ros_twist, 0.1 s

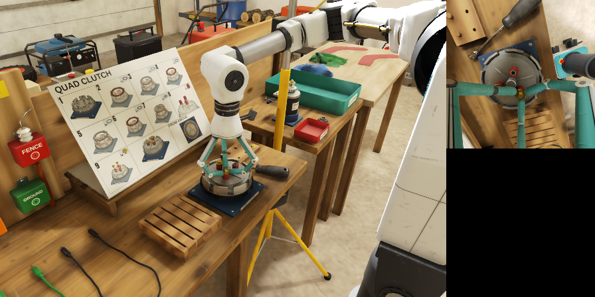R 439 -153 51, 0 1 -100, -65 76 1, 20, tips 0 -15 165, 13 8 165, -15 10 167. Base. Camera 59 414 591, 48 -69 -54, -82 -57 0

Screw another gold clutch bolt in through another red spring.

twist: {linear: {x: 0.000, y: 0.000, z: 0.000}, angular: {x: 0.00, y: -0.01, z: 2.06}}
gripper: {position: 0.021}
thumb: {thumb_x: 0.000, thumb_y: 0.001, thumb_z: 0.010}
index: {index_x: 0.002, index_y: 0.004, index_z: 0.013}
middle: {middle_x: -0.001, middle_y: -0.012, middle_z: 0.001}
cmd_vel: {linear: {x: 0.000, y: 0.000}, angular: {z: 0.00}}
